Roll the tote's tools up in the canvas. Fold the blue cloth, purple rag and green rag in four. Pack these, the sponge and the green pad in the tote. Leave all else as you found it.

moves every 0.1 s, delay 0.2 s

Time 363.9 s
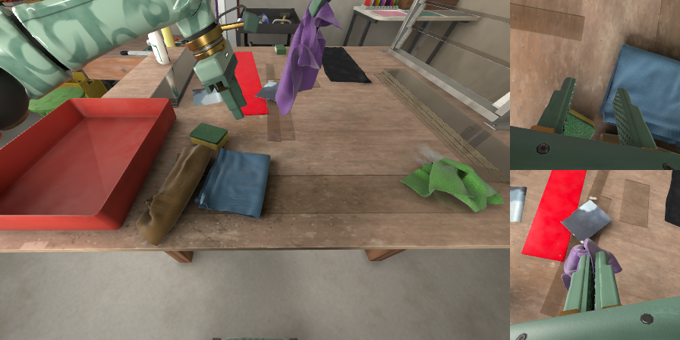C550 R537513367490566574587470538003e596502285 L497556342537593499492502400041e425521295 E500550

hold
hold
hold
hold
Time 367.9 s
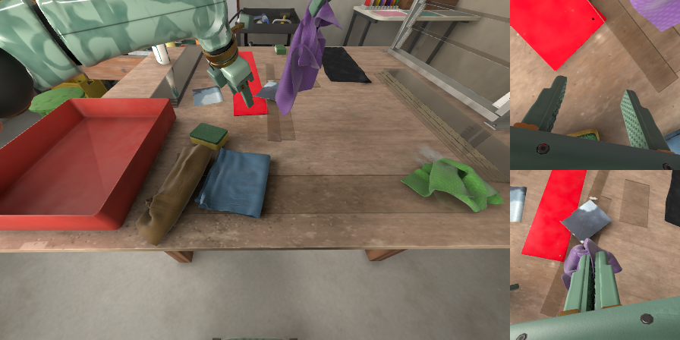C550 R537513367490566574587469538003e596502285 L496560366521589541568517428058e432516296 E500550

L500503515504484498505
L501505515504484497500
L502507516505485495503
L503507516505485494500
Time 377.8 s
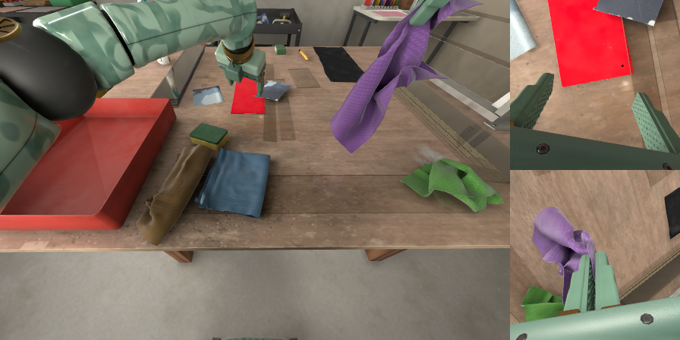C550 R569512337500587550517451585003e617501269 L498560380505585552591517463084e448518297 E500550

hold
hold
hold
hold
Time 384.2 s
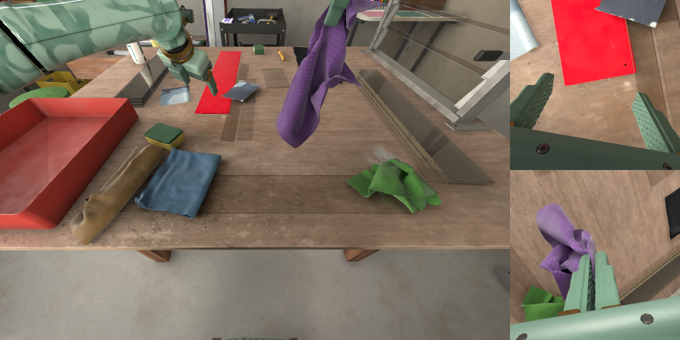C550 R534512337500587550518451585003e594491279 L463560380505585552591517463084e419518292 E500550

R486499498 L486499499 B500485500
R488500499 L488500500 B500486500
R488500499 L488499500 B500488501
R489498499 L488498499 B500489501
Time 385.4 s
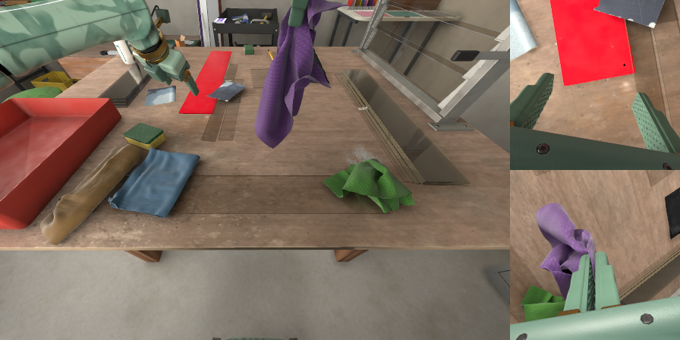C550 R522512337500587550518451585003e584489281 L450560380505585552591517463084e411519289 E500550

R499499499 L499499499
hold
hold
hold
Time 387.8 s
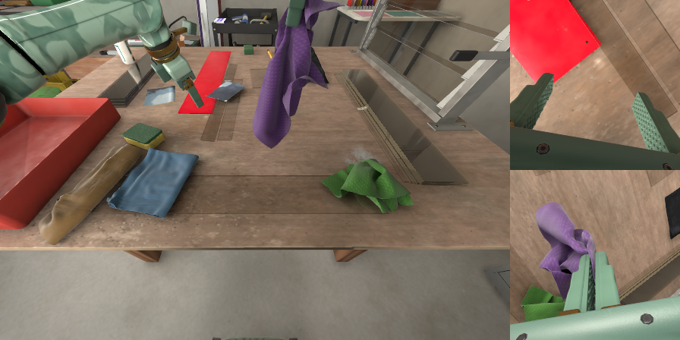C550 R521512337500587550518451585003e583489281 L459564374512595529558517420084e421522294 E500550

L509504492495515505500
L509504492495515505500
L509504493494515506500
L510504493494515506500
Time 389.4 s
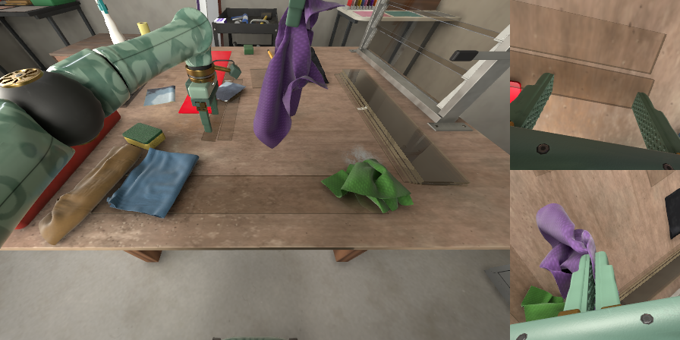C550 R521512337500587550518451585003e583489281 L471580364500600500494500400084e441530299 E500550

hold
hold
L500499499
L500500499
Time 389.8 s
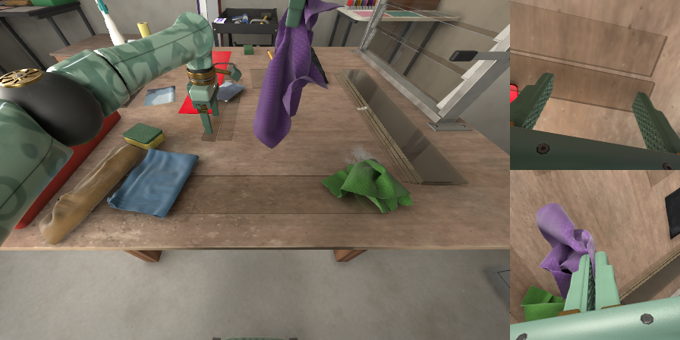C550 R521512337500587550518451585003e583489281 L472581364500600500494500400084e441530299 E500550

L500502499
L500503500
L500504500
L500503499
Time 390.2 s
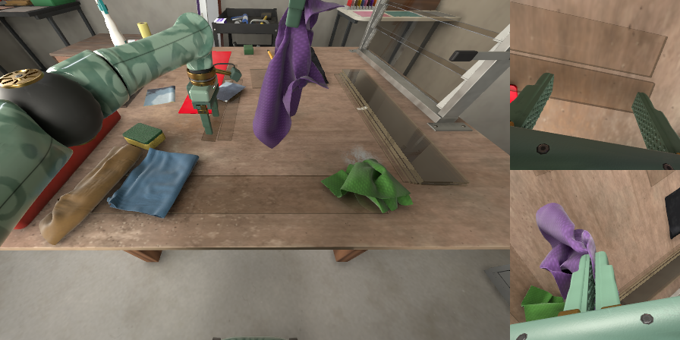C550 R521512337500587550518451585003e583489282 L472582364500600500494500400084e441530299 E500550

L500503499
L500503499
L500504499
L500504499
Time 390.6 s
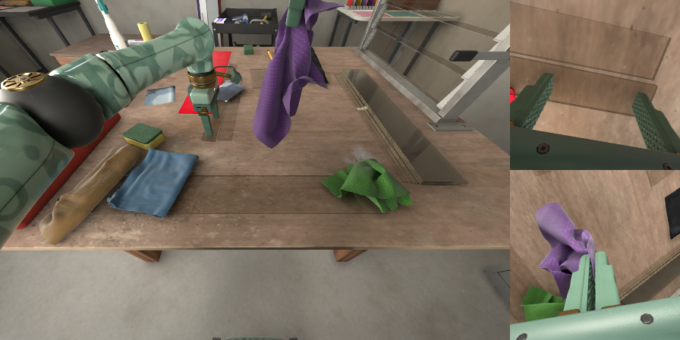C550 R521512337500587550518451585003e583489282 L472583364500600500494500400084e441531299 E500550

L500499499
L500499500500500500503
hold
hold
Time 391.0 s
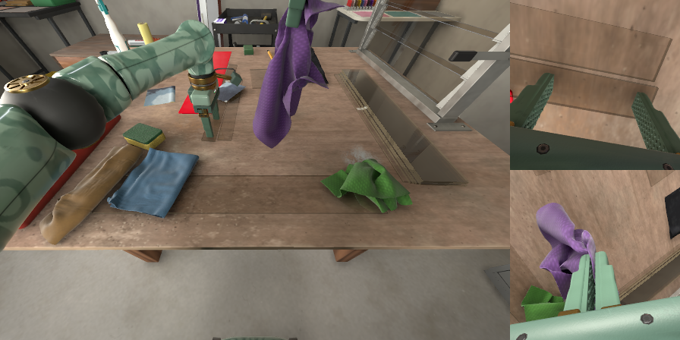C550 R521512337500587550518451585003e583489282 L472584364500600500494500400084e441531299 E500550

hold
hold
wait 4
L500502499
L500504499
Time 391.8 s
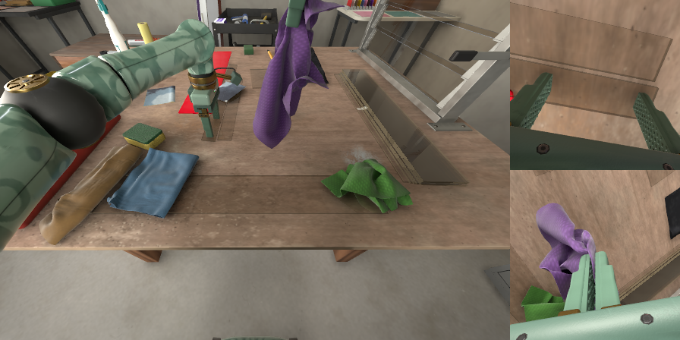C550 R521512337500587550518451585003e583489282 L472584364500600500494500400086e441531299 E500550

L500507499
hold
hold
hold
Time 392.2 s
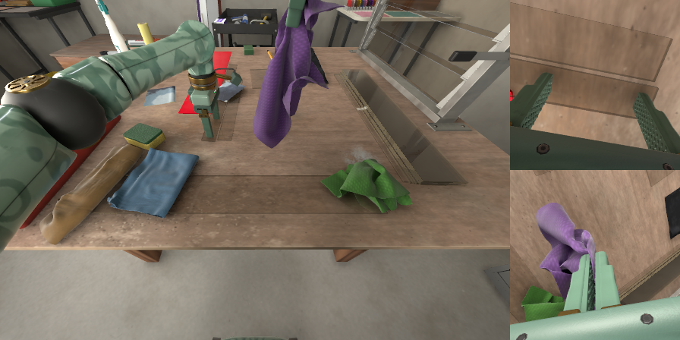C550 R521512337500587550518451585003e583489282 L472584365500600500494500400086e441531299 E500550

hold
L500506500
hold
L501506500500501500500
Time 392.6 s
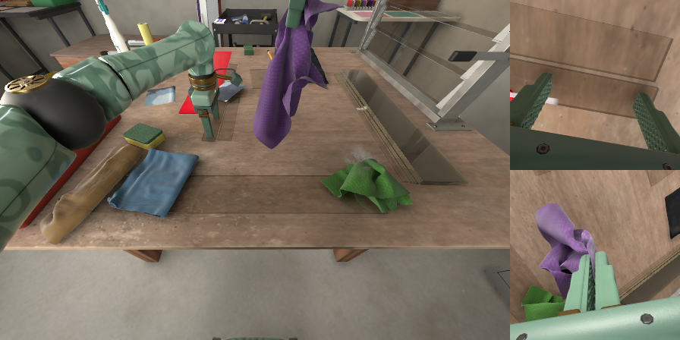C550 R521512337500587550518451585003e583489282 L472584365500600501494500400086e441531299 E500550

L501506500500502500500
hold
L501506499499503499500
hold
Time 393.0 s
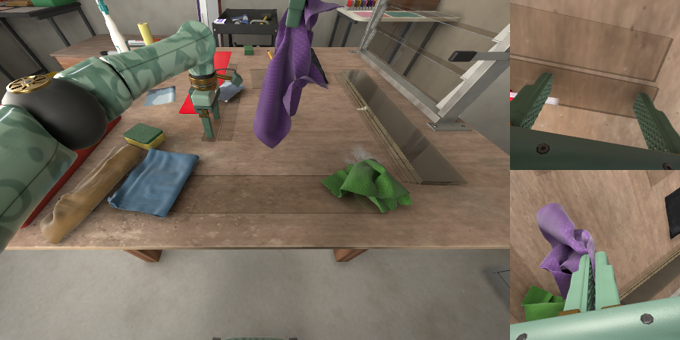C550 R521512337500587550518451585003e583489282 L472584365499600500493500400086e441532299 E500550

L501506499500503499500
L502506500500503500500
L502506500500503500500
L502506499500503499500
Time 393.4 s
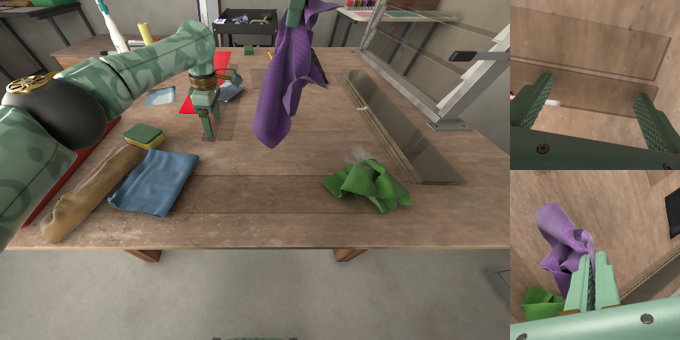C550 R521512337500587550518451585003e583489282 L472584365500600501491501400086e441532299 E500550

L501506499500503499500
hold
L501506500
L501506500499502499500
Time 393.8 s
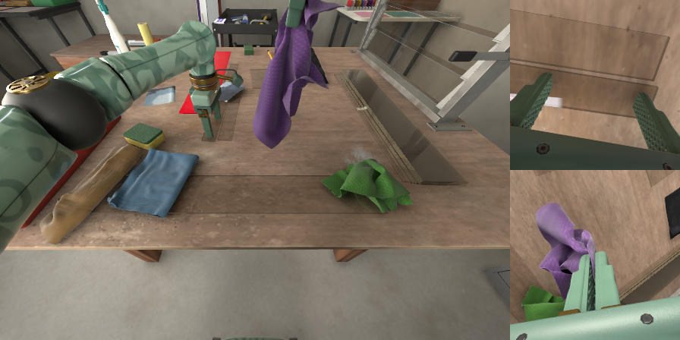C550 R521512337500587550518451585003e583489282 L472584365499600501489500401086e441532299 E500550

hold
hold
hold
hold
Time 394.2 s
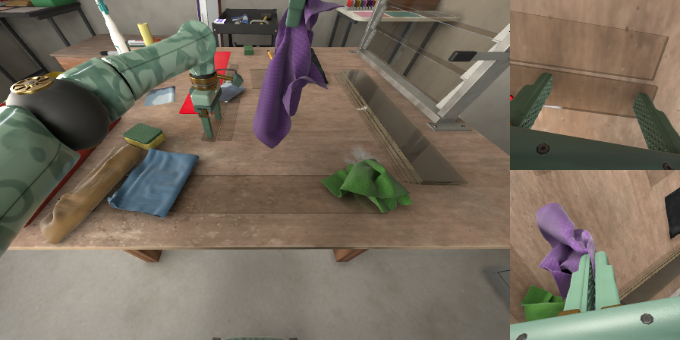C550 R521512337500587550518451585003e583489282 L472584365500600500488500401086e442532299 E500550

hold
hold
hold
hold
hold
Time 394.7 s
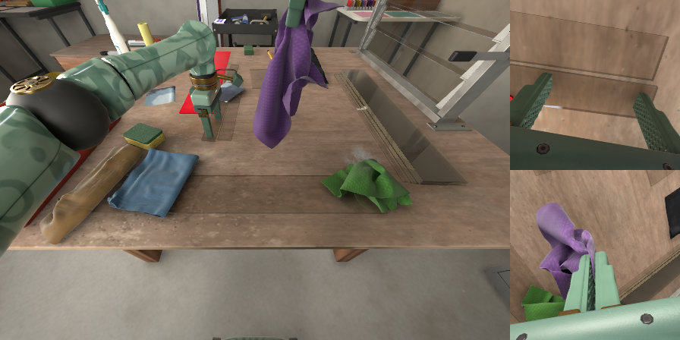C550 R521512337500587550518451585003e583489282 L472584365500600500488500401086e442532299 E500550

hold
hold
hold
hold
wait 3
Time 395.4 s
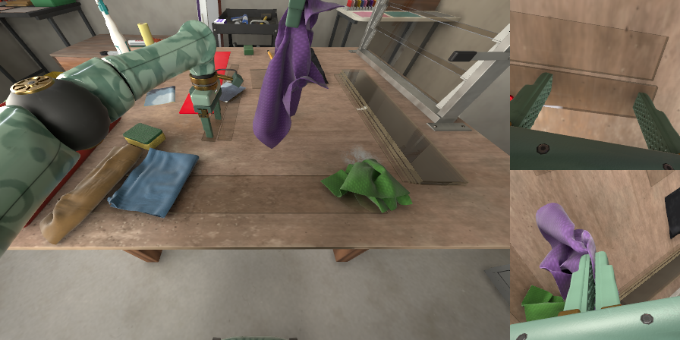C550 R521512337500587550518451585003e583489282 L472584365500600500488500401086e442532299 E500550

R501500500500497498500 L501499500
R503500500500494496500 L501491499500501500497
R505500500500490494500 L500481496501500498500
R505500498500486493500 L500474492501499496494
R504500498500484492500 L500478490501498493500
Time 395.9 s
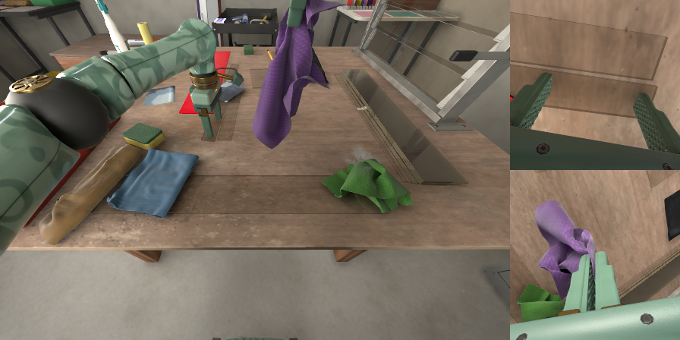C550 R522512337500587550513450586003e583489281 L473583364500600499487499401085e442531299 E500550

R504502500499484492500 L501484489501497490496
R502502500499485493500 L501488486501497489500
R502501499499485493500 L501488484501497489495
R503501498500484493500 L501488484501497489500
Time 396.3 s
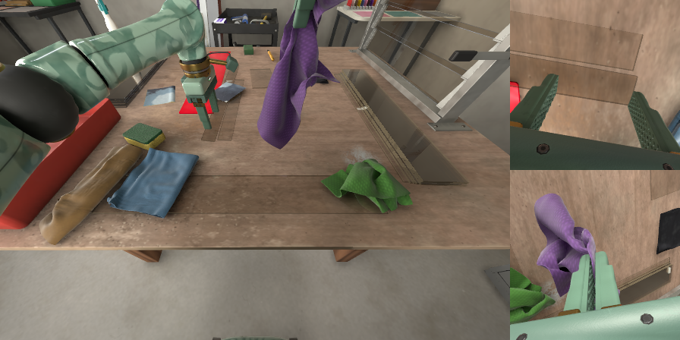C550 R523513337499587550489451586003e585492283 L473574361509600501490502401075e432527298 E500550

R503502499500484493500 L501488484501497488496
R503502499500484492500 L501488484501497488500
R504502499499485492500 L501488484501497489495
R504501498499485493500 L503488485501497489500
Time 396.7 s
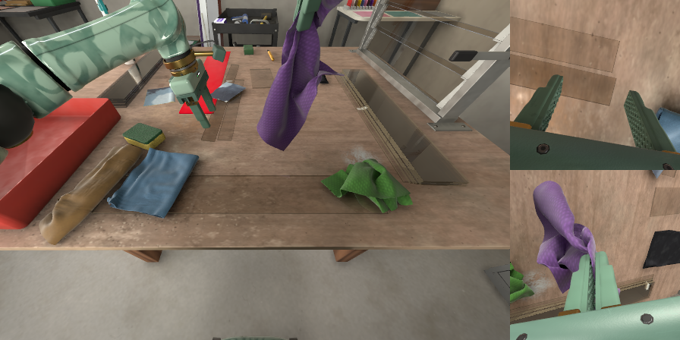C550 R524514337497587549465453581003e587495284 L473569355524597505495506400066e419528294 E500550

R504502499500484493500 L505489485501497488500
R503502499500484493500 L507491486501498488500e480505489
R504502498500484493500 L509493487501498487496e482507490
R504501497500484494500 L512494489501498486500
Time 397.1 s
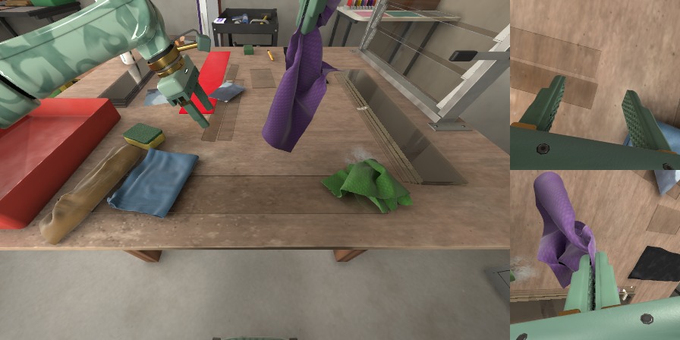C550 R526515337495588547440460569003e589499286 L475564348541591509502509400061e406530288 E500550

R505502498500484494500 L514496490501499486500
R504502498500484494500 L515496490501499486500
R504502497500483494500 L515496490501499486496
R504501497500483494500 L516496489501499486500
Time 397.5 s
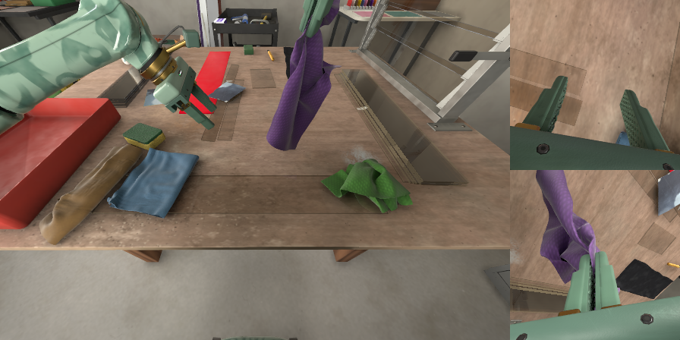C550 R528516336493589546422466553003e591502287 L480562344557581512506510401057e401535285 E500550

R505501497501484495500 L516496490501499486500
R505502497501484495500 L516496490502499485500
R505502497500484494500 L514495490502499486497
R503501497500487495500 L512496491501499489500
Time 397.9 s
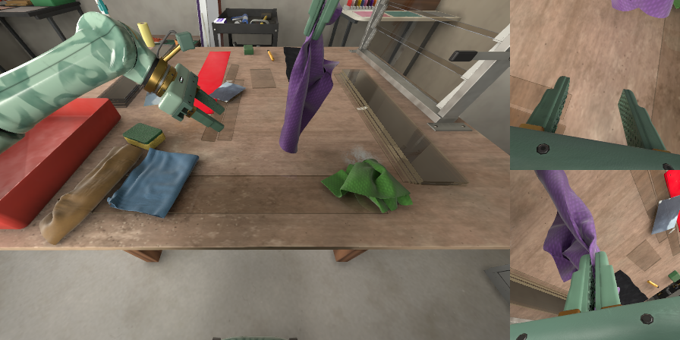C550 R530516335490589544411472535003e593505288 L486561340570570514509510401053e398540283 E500550

R502500498500491497500 L509497494500499492500
R502500498500495498500 L505498497500500495500
R501500499
hold
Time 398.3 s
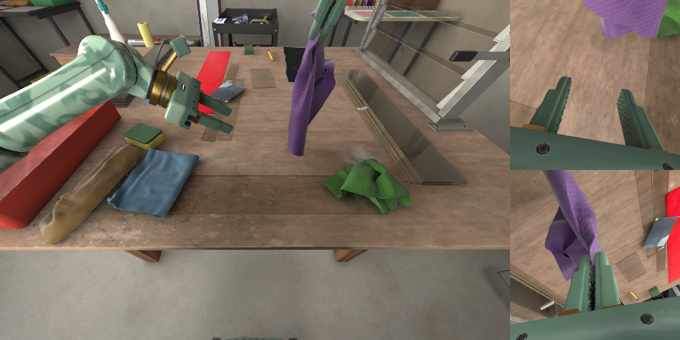C550 R531517335487590542404478518003e594507288 L491560337580558516513510401050e396546281 E500550

hold
L500500499
L500499499
R500495498 L500495498
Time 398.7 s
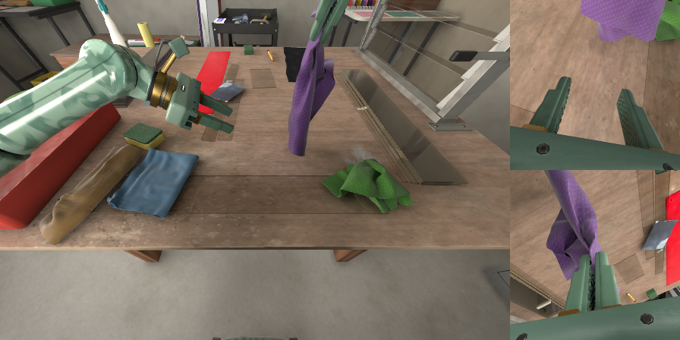C550 R531517334488590542404479516003e594508288 L491559337581556516512510401050e396546280 E500550

R500488497e501486494 L500488498501500500500e503496497
R500480496501500500500e501476489 L500481498e506492495
R500473496e499471487 L500474497e508487494
R500471498e497471488 L500471498e509484495
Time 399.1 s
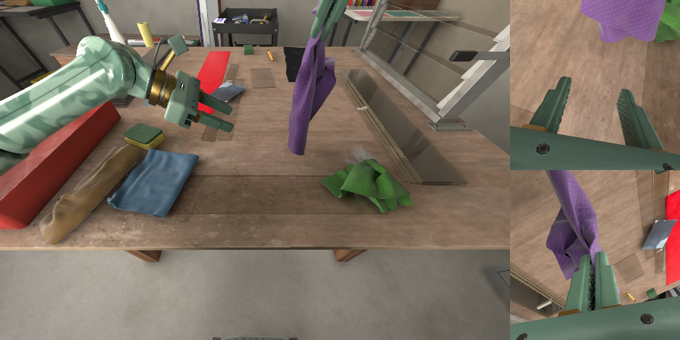C550 R531516335488590542404479516003e594504287 L491558337581556516512511401050e397547280 E500550

R500473500e496473489 L500472500501499500500e508482495
R500476499e497477491 L501476500e507482495
R500479498e497479492 L500479499e507483495
R500479499e497479492 L500479500e507482495
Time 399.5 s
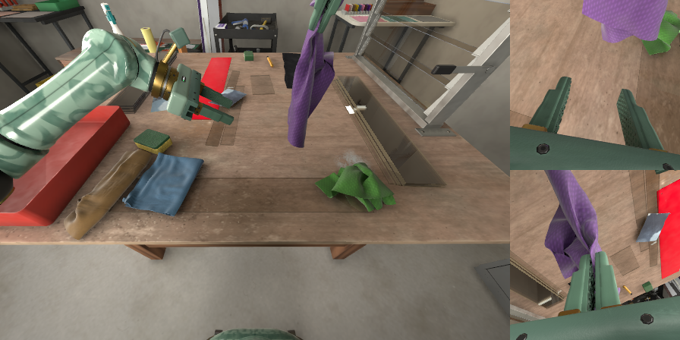C550 R531515340488590543404479516003e593504288 L491557342581556517513511401050e399550284 E500550

R500480500e497480493 L500480500e507482495
R500480500e497481493 L500480499e507482495
R500479500e496480493 L500480499e508482495
R500477500e496479493 L500478500499500500500e509480495
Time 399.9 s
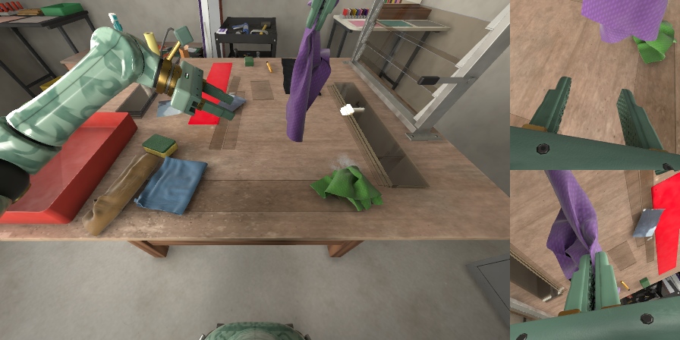C550 R531515345488590543404479516003e591504290 L491557347581556517513512402050e402552287 E500550

R500477500e495478493 L500477500e509479495
R500480500e496480494 L500479500e509481495
R500484501e497483495 L500485501e509484495
R500491502500500500500e498489497 L500491501e508491496
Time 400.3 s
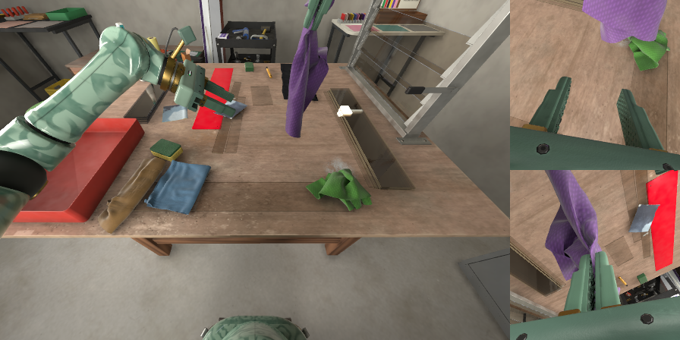C550 R531516350488590543404479516003e589505293 L491558353581556517513511401050e406553290 E500550

L500497500e505498498
L500501500
hold
R500498499 L500498499500500500500
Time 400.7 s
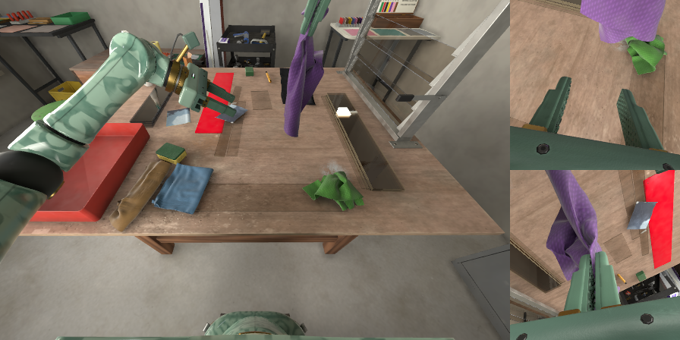C550 R531519354488590542404479516003e588507295 L491562357581556516513511401050e409557292 E500550

L500497499
hold
hold
hold
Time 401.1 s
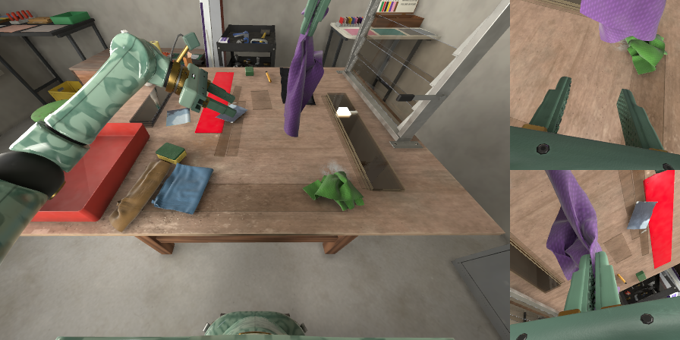C550 R531519354488590543404479516003e588507295 L491562357581556516513510401050e409557292 E500550

hold
hold
hold
hold
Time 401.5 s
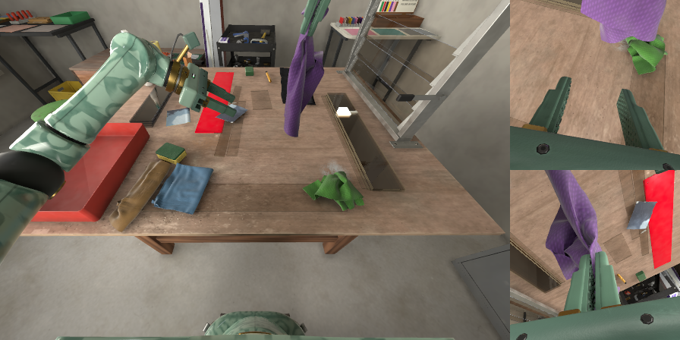C550 R531519354488590543404479516003e588507295 L491562357581556516513510401050e409557292 E500550

hold
hold
hold
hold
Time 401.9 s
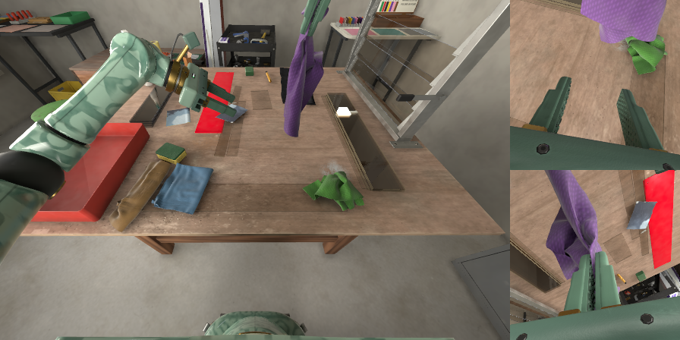C550 R531519354488590543404479516003e588507295 L491562357581556516513510401050e409557292 E500550

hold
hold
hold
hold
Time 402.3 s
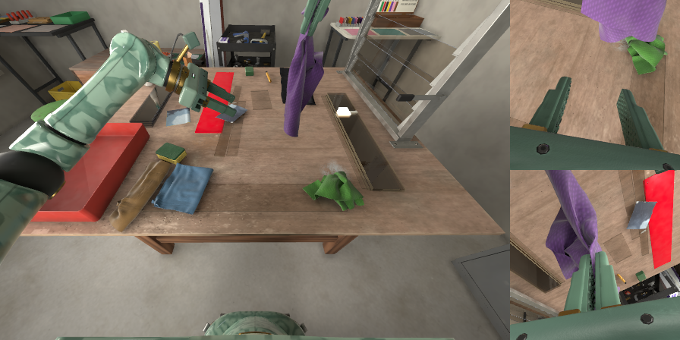C550 R531519354488590543404479516003e588507295 L491562357581556516513510401050e409557292 E500550

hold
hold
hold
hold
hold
